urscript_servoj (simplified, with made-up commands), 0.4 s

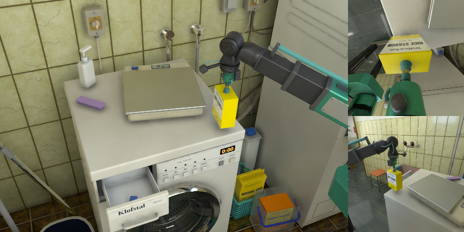R joints -46 108 87 87 0 -108 -48, 480 450 1191, 0 0 -100, 100 8 0, 0. Torso joints 686. Camera -473 951 1914, 75 -24 -62, -30 -95 1
servoj([-0.8089, 1.8789, 0.087, 0.087, -0.0024, -1.8805, -0.8396])
rq_move(255)
set_torso([0.686])

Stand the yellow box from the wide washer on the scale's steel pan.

servoj([-0.8005, 1.9362, 0.107, 0.107, -0.0023, -1.9382, -0.8482])
